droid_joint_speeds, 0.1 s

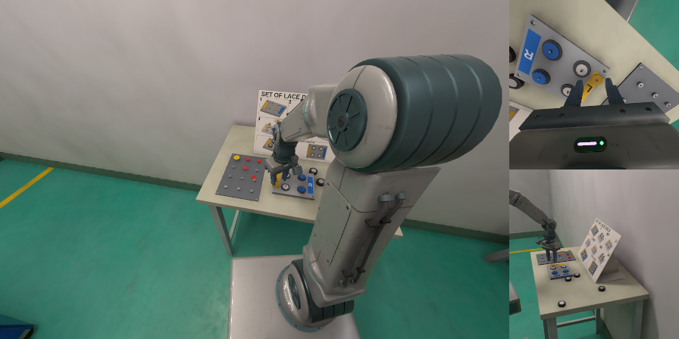R joints -8 7 -3 127 1 46 -21, 420 34 54, 0 0 -100, -43 90 0, 41. Torso joints 422. Base. Camera 3 147 582, 67 -3 -74, -4 -100 0

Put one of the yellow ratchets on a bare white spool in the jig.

[0.01, 0.05, 0.07, 0.01, -0.01, -0.06, -0.42, 0.62, 0.000, 0.000, 0.000, 0.00]
